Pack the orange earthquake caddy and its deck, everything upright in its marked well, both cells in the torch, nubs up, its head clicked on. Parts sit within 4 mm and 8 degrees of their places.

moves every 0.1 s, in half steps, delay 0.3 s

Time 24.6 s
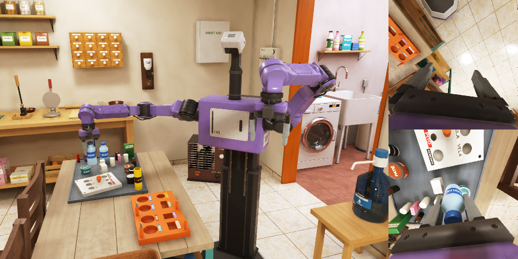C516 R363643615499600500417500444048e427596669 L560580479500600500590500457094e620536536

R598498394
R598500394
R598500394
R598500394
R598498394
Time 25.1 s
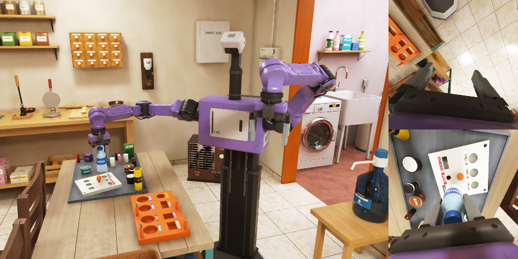C516 R383643593499600500417500444048e426594666 L560580479500600500590500457094e620536536

R598498394
R598498394
R598500394
R598500394
R598500394
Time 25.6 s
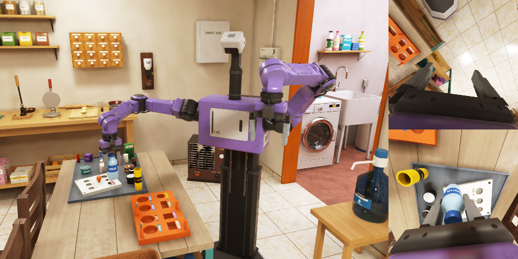C516 R401642573499600500417500444048e422583654 L560580479500600500590500457094e620536536

R599500396
R597502396
R598504394
R598510394
R593518398
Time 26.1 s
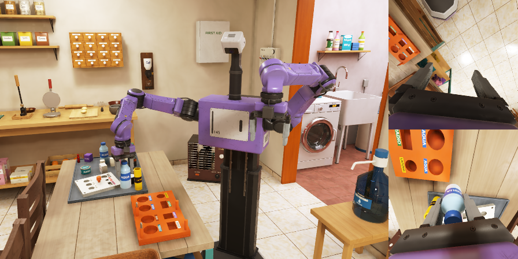C516 R421642551499600501417500444048e421572633 L560580479500600500590500457094e620536536

R585530410
R569536428
R546540453
R525534476
R511522490
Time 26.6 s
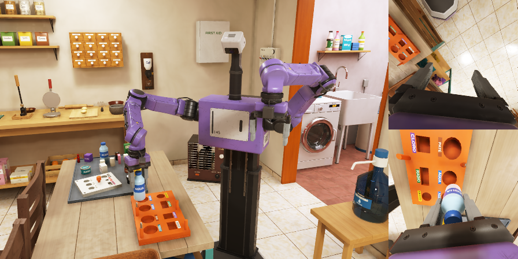C516 R442646528500600501417500444048e427569610 L560580479500600500590500457094e620536536

hold
R502500500498500500500
hold
hold
hold
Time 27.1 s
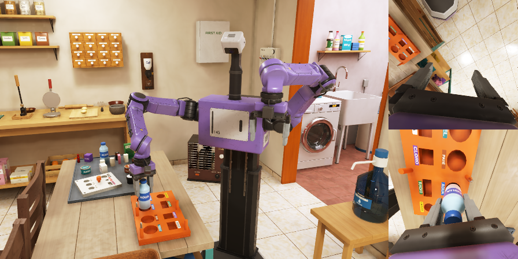C516 R447651523500600500417500444048e430572602 L560580479500600500590500457094e620536536

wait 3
R500504500
R498510498
R498518500
R500520500
R500524500
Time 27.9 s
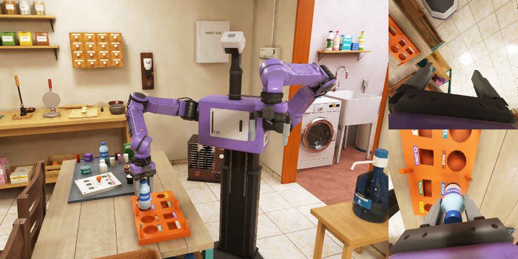C516 R447652523500600499417499444048e430572602 L560580479500600500590500457094e620536536

R500526500
R500520500
hold
hold
hold
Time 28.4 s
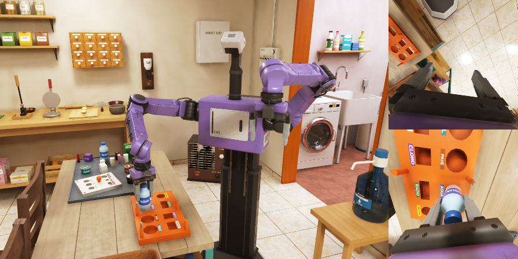C516 R447657523500600500417500444048e430574601 L560580479500600500590500457094e620536536

hold
R500500500500500500510
hold
hold
hold
R500482502
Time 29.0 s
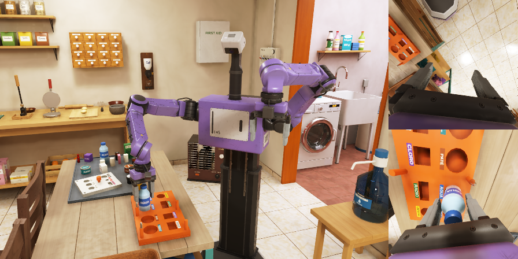C516 R447658523500600499417500444058e430575601 L560580479500600500590500457094e620536536

R500450502
R495414511
R485392526500504500500
R467402553500506500507
R449434584500510500500
R434468608502512500500e463502616
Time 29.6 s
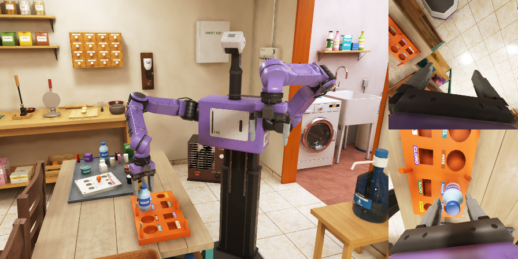C516 R446649524500600499417499444058e430572603 L560580479500600500590500457094e620536536

R426490621502514500500
R422498626502514500500
R424500625502514500500
R426502625502514500500
R426502625502514500500
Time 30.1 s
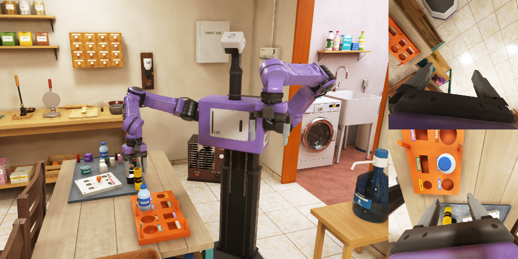C516 R434637543500600499413499451065e423568623 L560580479500600500590500456094e620536536

R426502625502514500500
R426502625502514500500
R426504625502514500500
R426504625504514499500
R426504625504514499500
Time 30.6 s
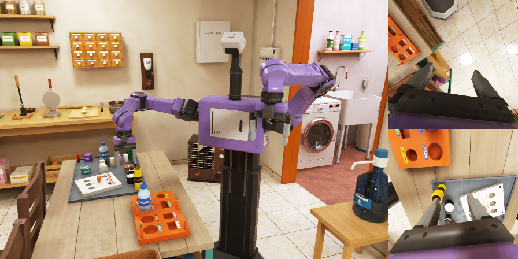C516 R420637566500600499409499459065e421579651 L560580479500600500590500457094e620536536

R426502625504516499500e546570570
R424502625502516502500
R425502627502514502500
R423502628502514502500
R425502627504514499500
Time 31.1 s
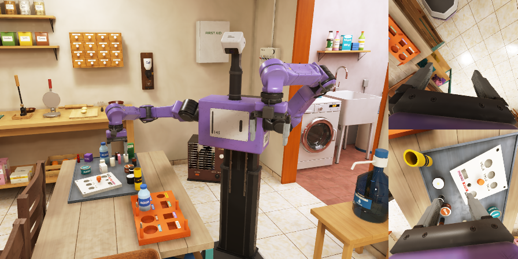C516 R402637595501600498405500469065e429601671 L560580479500600500590500457094e620536536

R422502626504516499500
R424500625504514501500
R423500628502514502500
R425500627502514502500
R426502625502514500500
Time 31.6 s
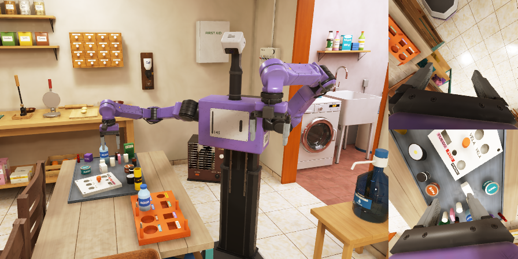C516 R386637621501600499402501480065e438606682 L560580479500600500590500457094e620536536

R429502619502514500500
R437500603502512502500
R451500581502510502500
R467500553
R484500528
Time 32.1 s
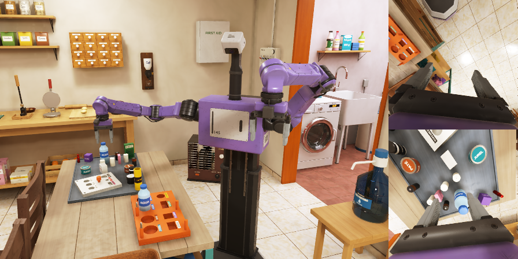C516 R371637646501600499401501489065e441604686 L560580479500600500590500457094e620536536

hold
hold
hold
hold
hold
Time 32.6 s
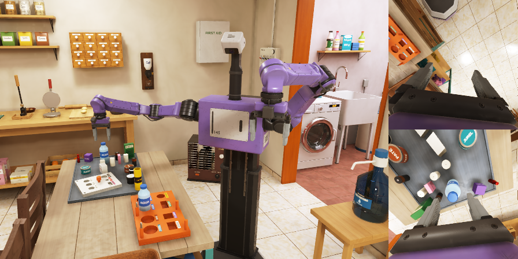C516 R365637655500600499400500493065e440602686 L560580479500600500590500457094e620536536

hold
R500518500
R500538500
R502554500
R502558500e508532497
R500558500
R500558500
R500556500
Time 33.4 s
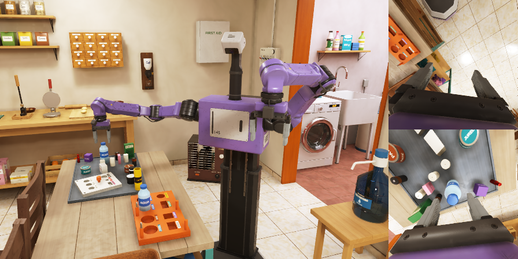C516 R365642655500600500400500493065e441604686 L560580479500600500590500457094e620536536

R502552500
R500536500
hold
hold
hold
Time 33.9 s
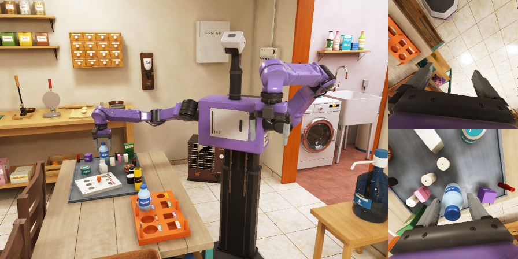C516 R365655655500600500400500493065e443610685 L560580479500600500590500457094e620536536

hold
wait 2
R500500500500500500497
hold
R500500500500500500497
hold
